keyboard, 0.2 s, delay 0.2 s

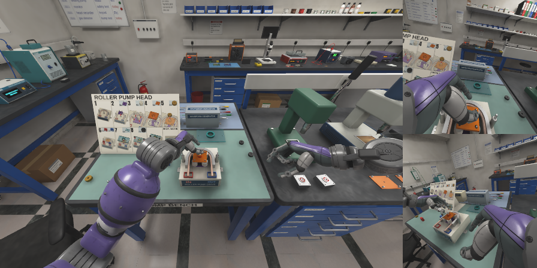R 237 361 252, -68 71 -19, -27 0 96, 26, tips 15 18 124, 15 75 125, 6 44 74, -10 40 66. L -10 389 363, 63 74 23, 31 3 -95, 18, tips 16 -23 124, 16 -68 125, 6 -44 70, -10 -41 62. Base. Head 0 41. Camera 546, 0 66 75, 100 0 0

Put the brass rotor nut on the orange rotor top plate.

L> z3 thumb -1 3 1 index 0 -7 1 middle 0 0 5 ring 0 0 1
